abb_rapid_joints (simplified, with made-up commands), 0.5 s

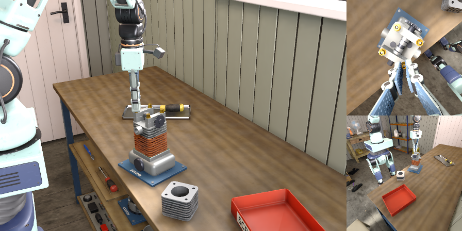R joints -9 29 29 114 -21 42 72, 394 243 227, -1 0 -100, -36 -93 0, 9. Torso joints 453. Base. Camera 97 -823 680, 33 85 -41, 93 -38 -3
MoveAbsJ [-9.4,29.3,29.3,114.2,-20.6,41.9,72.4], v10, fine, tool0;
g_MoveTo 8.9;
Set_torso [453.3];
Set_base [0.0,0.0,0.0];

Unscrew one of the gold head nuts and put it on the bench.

MoveAbsJ [3.0,33.9,45.1,114.3,-32.8,45.4,20.6], v150, fine, tool0;
g_MoveTo 0.1;
